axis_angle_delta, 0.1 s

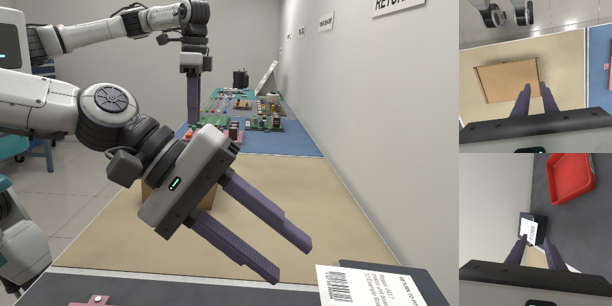R 776 -275 106, 82 1 -57, -57 -1 -82, 45. L 527 226 158, 0 0 -100, -9 100 0, 27. Base. Camera 762 -622 332, -15 94 -29, 98 17 4

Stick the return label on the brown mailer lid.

right position: 0.7 0.0 -0.1
base: 0.0 0.0 0.0
